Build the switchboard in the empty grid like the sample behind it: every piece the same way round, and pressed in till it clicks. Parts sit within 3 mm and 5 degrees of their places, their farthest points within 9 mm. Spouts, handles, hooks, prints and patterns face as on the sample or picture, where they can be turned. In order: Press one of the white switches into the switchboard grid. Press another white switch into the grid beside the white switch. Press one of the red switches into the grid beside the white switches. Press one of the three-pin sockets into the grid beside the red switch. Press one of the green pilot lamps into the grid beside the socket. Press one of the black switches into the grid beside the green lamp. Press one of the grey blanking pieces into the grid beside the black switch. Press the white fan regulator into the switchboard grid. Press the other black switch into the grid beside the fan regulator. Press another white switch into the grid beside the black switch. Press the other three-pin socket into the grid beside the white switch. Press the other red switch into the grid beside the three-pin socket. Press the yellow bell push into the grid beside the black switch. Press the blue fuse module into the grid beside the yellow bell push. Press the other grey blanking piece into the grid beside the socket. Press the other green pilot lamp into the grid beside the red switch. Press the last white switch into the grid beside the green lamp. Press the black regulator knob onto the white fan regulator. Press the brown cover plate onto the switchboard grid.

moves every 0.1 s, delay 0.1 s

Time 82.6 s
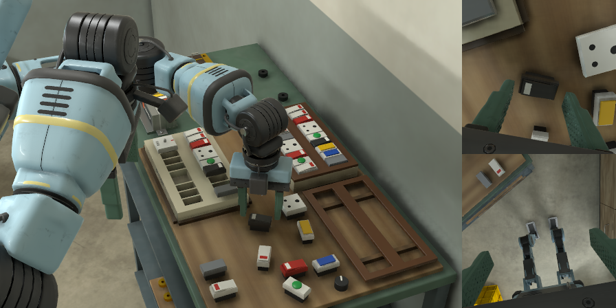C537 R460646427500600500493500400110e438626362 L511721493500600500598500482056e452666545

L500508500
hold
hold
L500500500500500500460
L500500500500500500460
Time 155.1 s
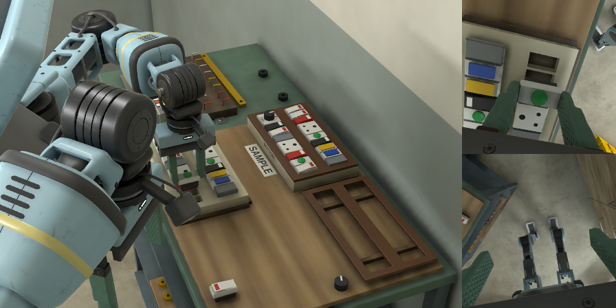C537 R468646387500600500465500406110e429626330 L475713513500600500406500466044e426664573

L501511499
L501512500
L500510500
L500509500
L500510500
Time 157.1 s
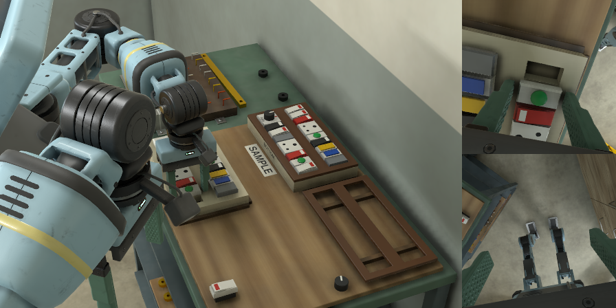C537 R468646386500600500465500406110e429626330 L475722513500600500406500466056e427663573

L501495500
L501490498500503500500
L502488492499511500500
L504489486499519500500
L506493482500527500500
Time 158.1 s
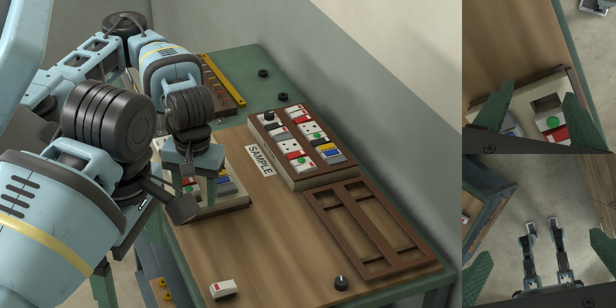C537 R468646387500600500465500406110e429626330 L479717499500600500406500535056e442663568

L508500477499533500500
L507500477500534500500
L507500477500534500500e527497485
L507500477500533500500
L507500477499533499500
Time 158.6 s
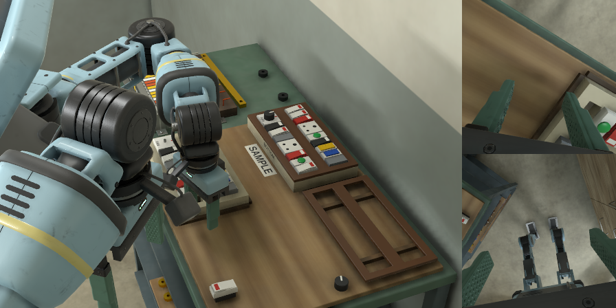C537 R468646387500600500465500406110e429626330 L483717486499600500444499583056e457663561

L507501476499534500500
L507500477500534500500
L507500477500533500500
L507500477500533500500
L506500476499534500500e519497480
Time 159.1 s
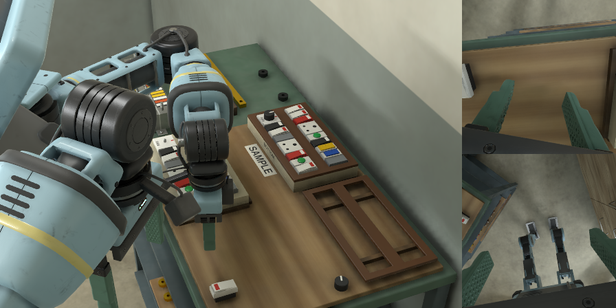C537 R468646387500600500465500406110e429626330 L487717474499600500503500600056e469663551

L506500476499534500500
L507500477500533500500
L507500477500533500500
L507500477500534500500
L506500477500534499500e514498479
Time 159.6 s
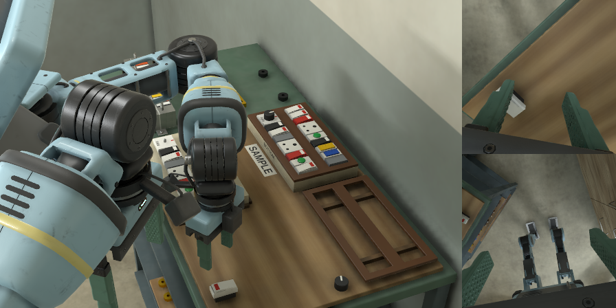C537 R468646387500600500465500406110e429626330 L490717461499600500561500579056e479662539

L506500477499532499500e512497480
L506500480499528500500
L504501484500523500500
L502501490500515500500
L501500495500507500500
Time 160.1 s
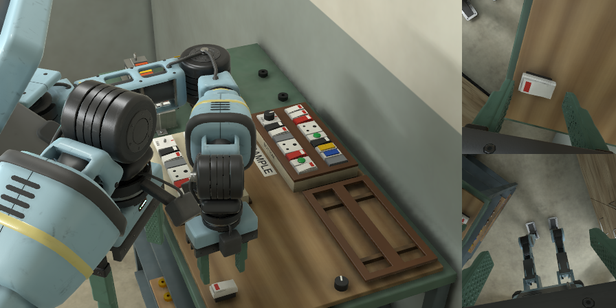C537 R468646386500600500465500406110e429626330 L492717450500600500592500538056e485662528

hold
hold
L501500500500500500500
hold
L500500500
L499501500
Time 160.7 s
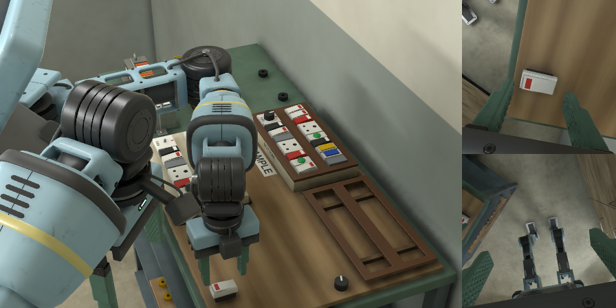C537 R468646387500600500465500406110e429626330 L493717450500600500594500535056e486662527

L499507500
L500513500500501499500
L500516500
L500516500
L499512500
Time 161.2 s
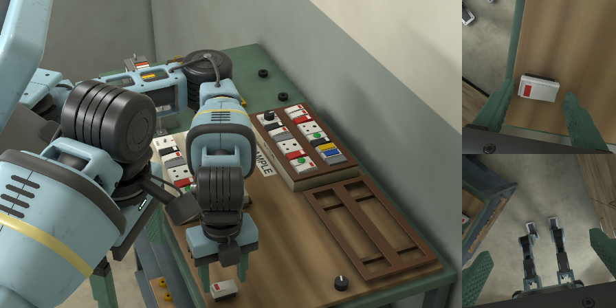C537 R468646387500600500465500406110e429626330 L493722450500600500594499534056e486664527

L500507500
L500504500
hold
hold
L500500500499500500460
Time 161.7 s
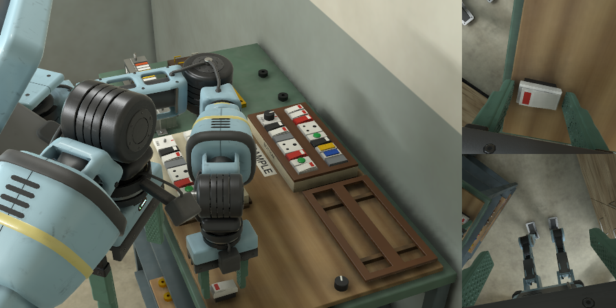C537 R468646387500600500465500406110e429626330 L493725450500600500594499534056e486666527

L500499500499500500460
L500500500500500500460
L500500500500500500490
L500500500500500500490
L500500500500500500490
hold
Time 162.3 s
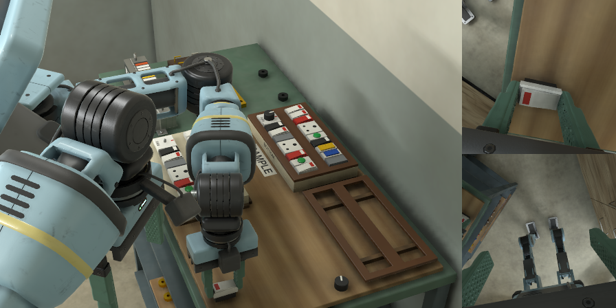C537 R468646387500600500465500406110e429626330 L493725450500600500594500534044e486666527

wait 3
L500494500
L500487500
L501476503500497500500
L502469507500491500500e497485507
L504474514500482500500e494486511
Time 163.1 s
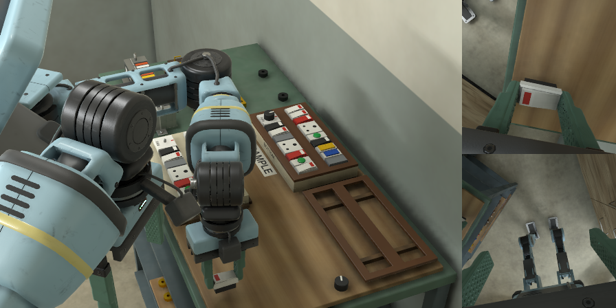C537 R468646386500600500465500406110e429626330 L493718451501600499593500537044e485664528

L505485521501474501500e491492516
L507493524500470501500e488497520
L507498525500468500500e487500520
L506500525500467500500e486499520
L505501525501468500500
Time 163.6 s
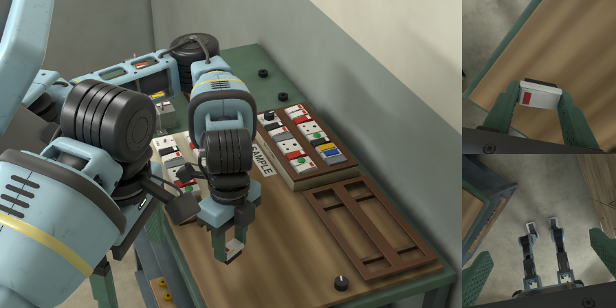C537 R468646387500600500466500406110e429626330 L496712462500600500563500578044e480660537

L504500525500468500500
L502501524500467500500
L501500523500467500500
L500500523501468500500
L499500522501468500500
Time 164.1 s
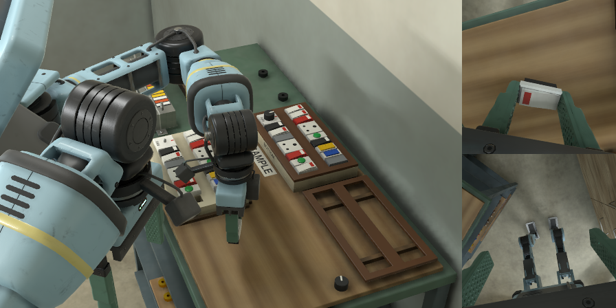C537 R468646387500600500465500406110e429626330 L498712475500600500507500600044e472661547

L497500521500467500500
L495500521500467500500
L494500521500468500500
L492500520500468500500
L490500519500467500500
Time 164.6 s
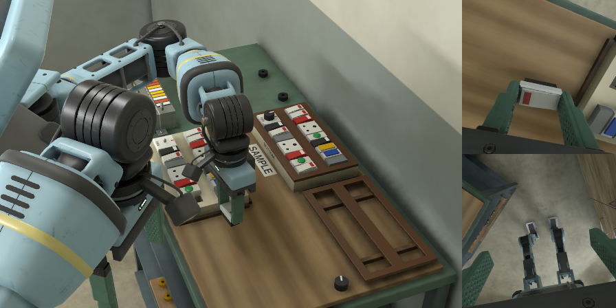C537 R468646387500600500465500406110e429626330 L496712487500600500449500586044e464662556

L489500518500467500500
L487500518500467501500
L486500518500467501500
L485500517500467500500
L483500516501468500500
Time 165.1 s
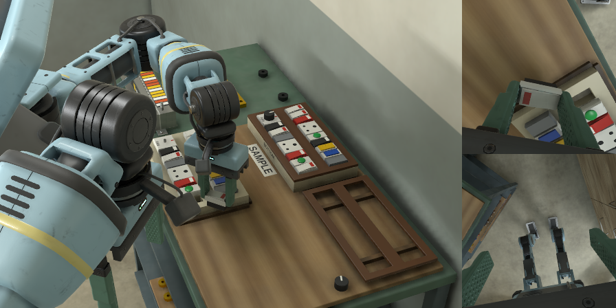C537 R468646387500600500465500406110e429626330 L489712496500600500409500541044e453662563

L482500516501468500500
L482500516500468501500
L482500515500468501500e474502511
Re501501501 L484500512500473500500e477504508
L487501510500479500500e482503506
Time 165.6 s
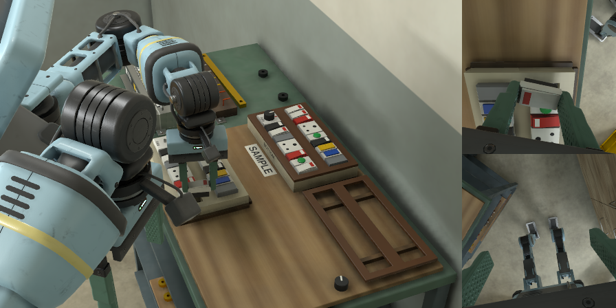C537 R468647387500600500465500406110e429626330 L480712505499600500401499483044e440663569

L492501506500486500500e488501504
L496503503500493500500e494501502
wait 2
L500500500500500500500
hold
L500501500
L500506500
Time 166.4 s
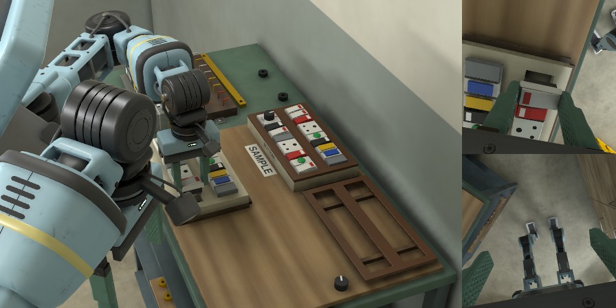C537 R468646387500600500465500406110e429626330 L477713507500600500406500466044e434664571

L500511500
L500512500
L500510500
L500509500
L500510500
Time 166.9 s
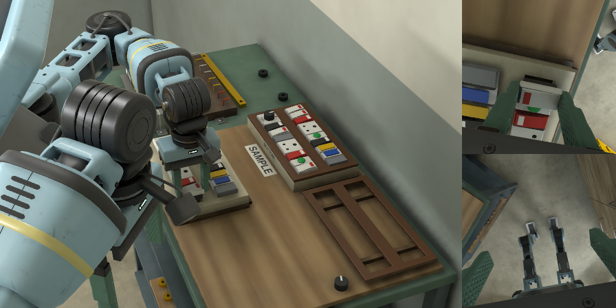C537 R468646387500600500465500406110e429626330 L477718507500600500406500466044e434664572

L500512500
L500514500
L500513500
L500514500
L500516500
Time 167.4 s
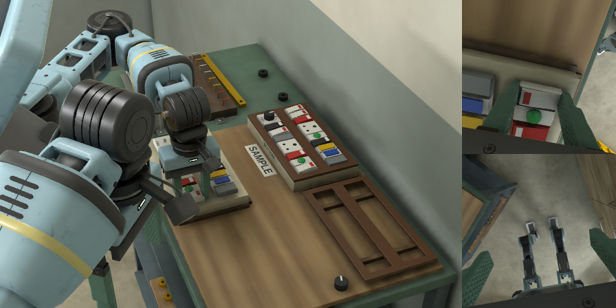C537 R468646386500600500466500406110e429626330 L477722507500600500406500466044e434664571

L500517500
hold
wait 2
L500508500
L500501500500500501512
L499500500
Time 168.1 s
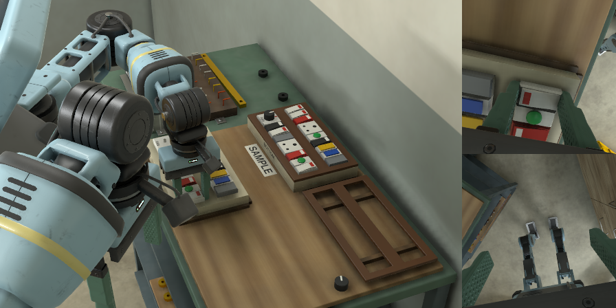C537 R468646386500600500465500406110e429627330 L477722507501600500406501466044e434664571

L499499500
hold
hold
hold
L502496500
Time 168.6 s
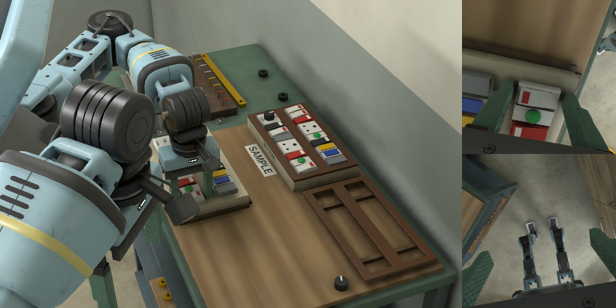C537 R468646387500600500465500406110e429626330 L477722507500600500406500466056e434663571

L504491498
L513488490
L524488482
L534492475
L541497470499500500480
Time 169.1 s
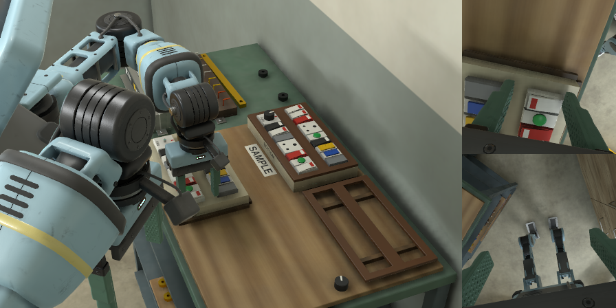C537 R468646387500600500465500406110e429626330 L482718503500600500406500466056e441663569

L544500468e549496473
L544500467
L544499467
L543501468
L544501468
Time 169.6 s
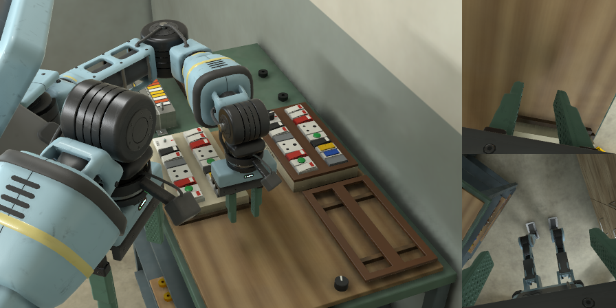C537 R468646387500600500465500406110e429626330 L505717486499600500406499466036e466662553

L544501468
L544500468e530498460
L544500468e528496457
L544500468
L543501469
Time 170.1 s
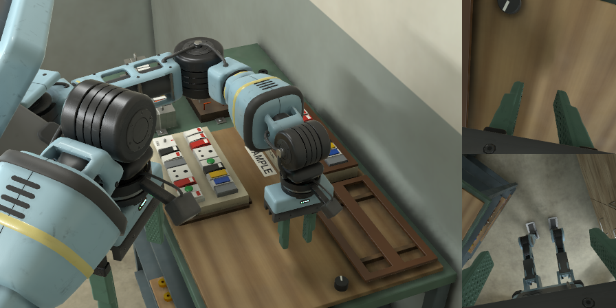C537 R468646387500600500465500406110e429626330 L528717468499600500406499466036e483661532

L537500473
L529501479
L519501488
L510501494
hold
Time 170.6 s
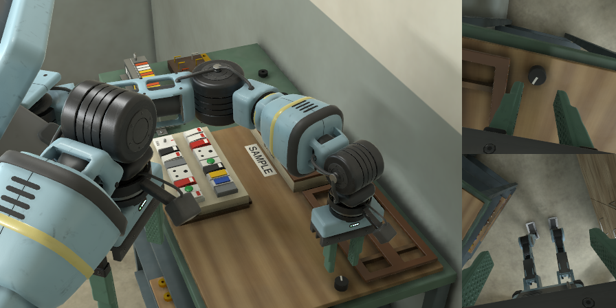C537 R468646386500600500465500406110e429626330 L545717455499600500406499466036e491662511

hold
hold
hold
L500507501
L500514501
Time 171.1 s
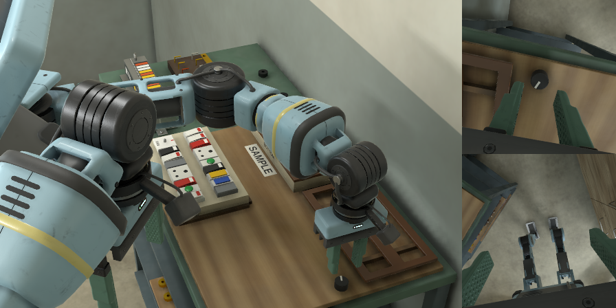C537 R468646387500600500466500406110e429627330 L546717454500600500406500466036e492662510

L499519501
L499520501
L500518501
L500514500
L500509499
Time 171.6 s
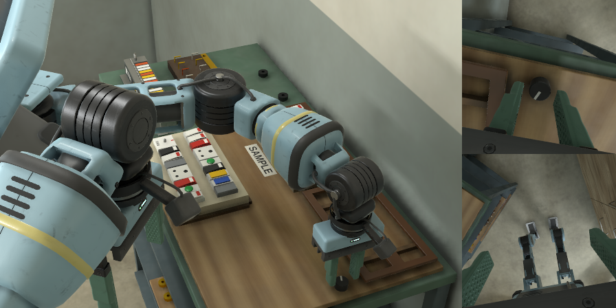C537 R468646387500600500465500406110e429627330 L545726455500600500406500466036e492666511

L500506499
hold
hold
L500500500500500500464
hold
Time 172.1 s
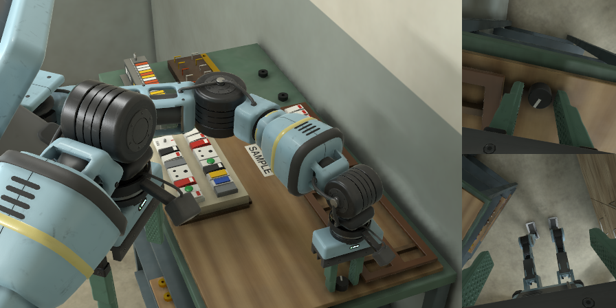C537 R468646387500600500465500406110e429627330 L545729455500600500406500466036e492667510

hold
hold
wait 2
L500494500
L499487501
L496475505500502500500
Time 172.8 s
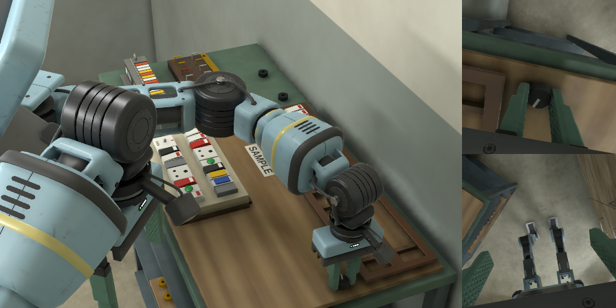C537 R468646387500600500465500406110e429627330 L545727455500600500406500466023e492667510

L490469512500504500500
L479474523500508500500
L470485534500512500500e483490544
L465494540500514501500
L463498542500515501500
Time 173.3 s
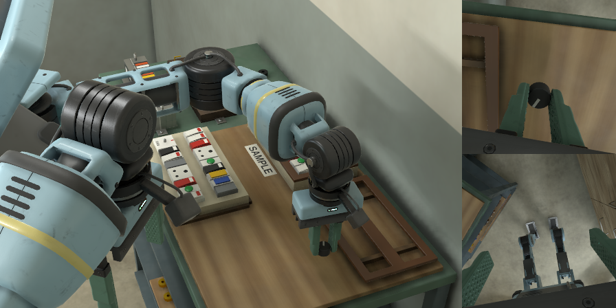C537 R468646387500600500466500406110e429626330 L536715466501600500402501480023e487661524

L462502542500515501500
L462501542500515501500
L462501542500515501500
L463500542500515500500
L463500542500515500500
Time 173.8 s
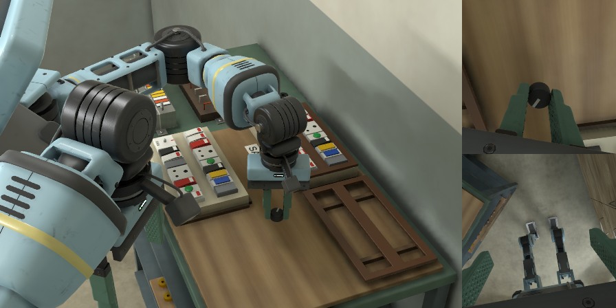C537 R468646387500600500465500406110e429626330 L516716489500600499400500507023e471662549

L463500542500515501500
L463501542500515501500
L463501542500515500500
L463500542501515500500
Re500501500 L463500542501515501500e445505519
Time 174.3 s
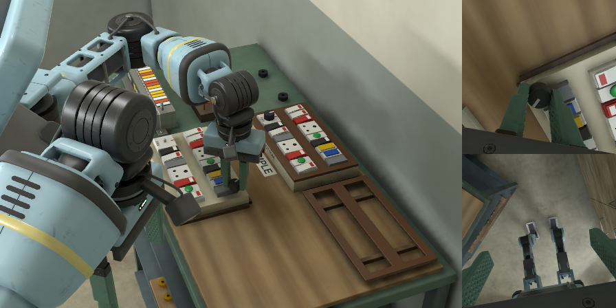C537 R468646387500600500465500406110e429626330 L497716512501600499406501535023e446663567

L463500541500515501500e443508515
L463500541500515500500e439507511
L463500541500515500500e439504506
L463500541500515501500e439504502
L464500541500515501500e442504497
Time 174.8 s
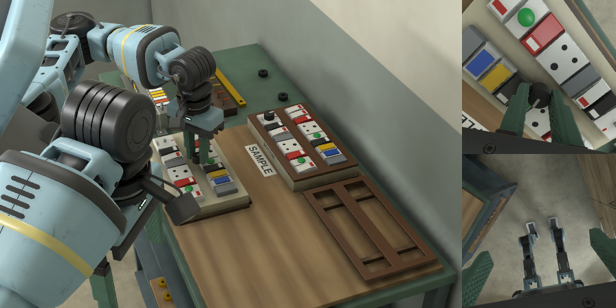C537 R468646387500600500465500406110e429626330 L477716534500600499419501559023e414665575

L465500540501515500500e444503493
L469500535501513500500e454503491
L475500528500511500500e464501491
L485500518500507500500e478500494
L493500509e490500497
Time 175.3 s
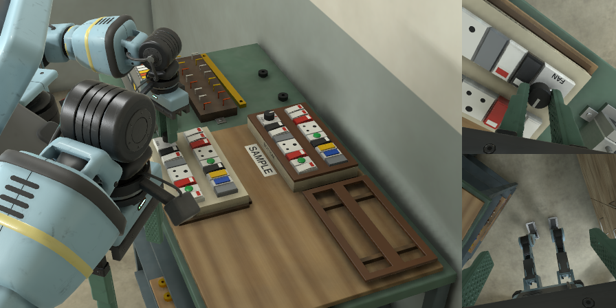C537 R468646387500600500466500406110e429626330 L461716553500600499435501576023e387667571

L498500503501501501500e497501500
hold
L500500500
hold
hold
L500502500
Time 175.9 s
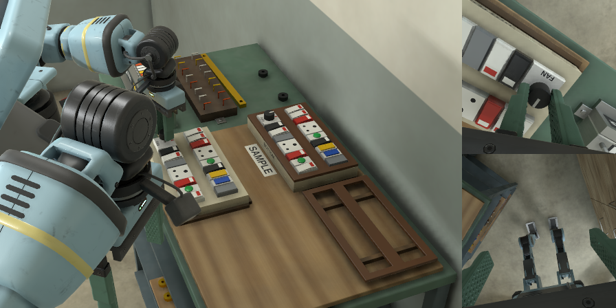C537 R468646387500600500465500406110e429626330 L460716554499600500436499577023e385667571

L500505501
L500507501500499499500
L500508500
L500510500
L500513500
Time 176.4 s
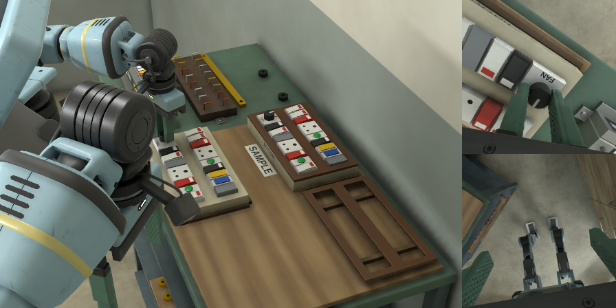C537 R468646386500600500465500406110e429626330 L460718554500600500436500577023e384667571

L500512500
L500514500
L500516500
L500517500
hold
hold
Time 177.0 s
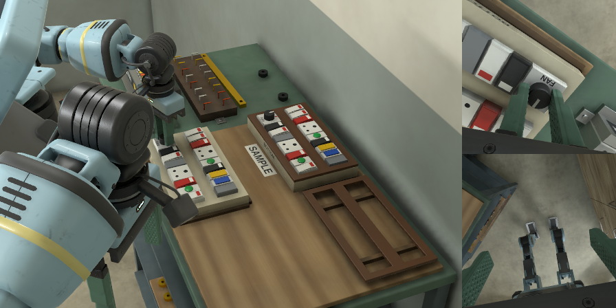C537 R467646386500600500466500406110e429626330 L460719554501600501436500577023e384667570

L500508500e500503500
L500501500499500502513e502504500
L500500500e501502501
hold
hold
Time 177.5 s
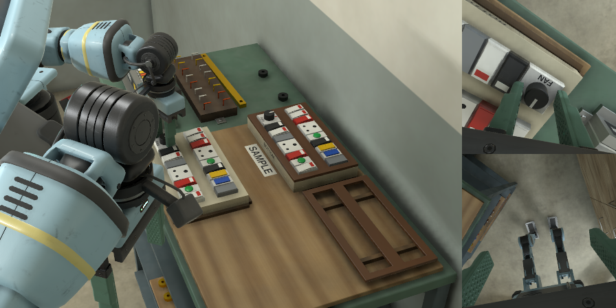C537 R468646387500600500466500406110e429627330 L460719555499600500435499576036e384668570

hold
hold
hold
hold
hold
L503494497
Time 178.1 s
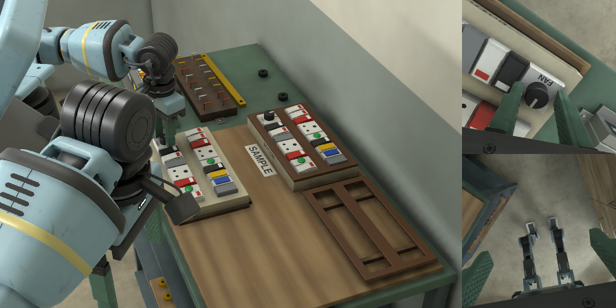C537 R468646387500600500465500406110e429625330 L460719555499600501435499576036e384668571

L506487495499499499500
L518473489499495499500
L531463482499491499500
L544462473499488498500e550484512
L547468471499485499510e558485508
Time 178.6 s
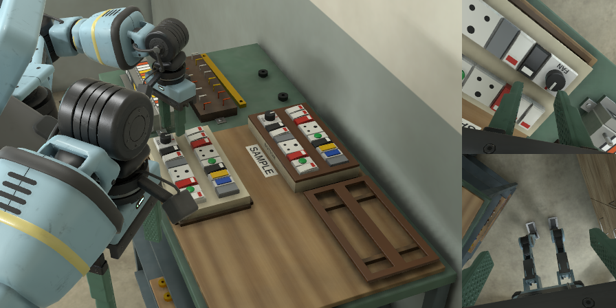C537 R468646387500600500465500406110e428625330 L468708550499600500429499570036e393665573

L546481471499484499500e558492504
L545492472500484499500
L546497473500484499500
L547500472500484500500
L547501472500484500500
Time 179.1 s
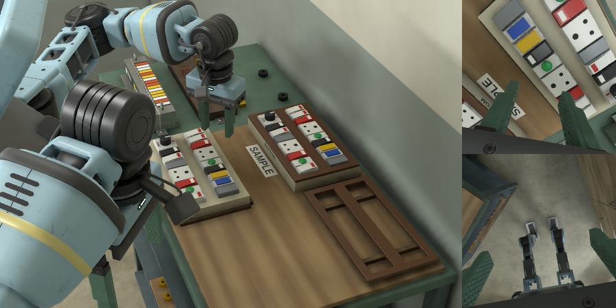C537 R468646387500600500465500406110e428625330 L492701534500600500412500547046e424660574

L546500473500485499500
L546500473500485499500
L546500473500484499500
L546500472500484499500
L546500472500485499500e543498472
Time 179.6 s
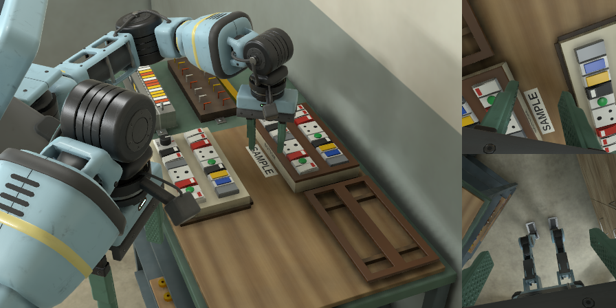C537 R468646387500600500465500406110e428625330 L517701519500600500402500519046e452660564

L546500473500485499500
L546499474500484499500
L546500473500484499500
L546500472500485499500
L547500473500485499500
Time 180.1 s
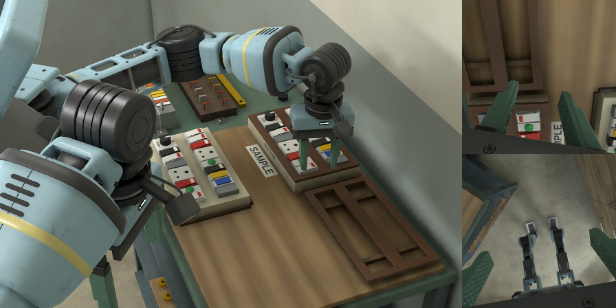C537 R468646387500600500465500406110e429625330 L541701504500600500401500490046e474659545

L545499474500485499500
L538499478500487499500
L530500483500490499500
L520500490500494499500
L510500496
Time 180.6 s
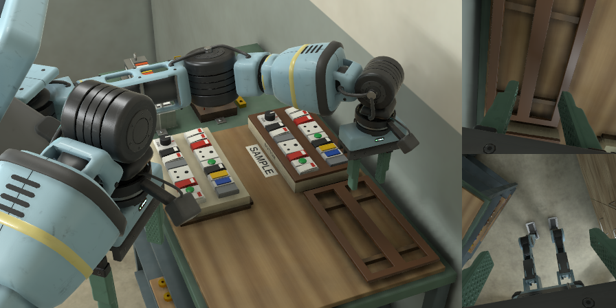C537 R468646386500600500465500406110e429625330 L561701491500600500406500467046e488658520

L504499500
hold
hold
L500500500500499500500
hold
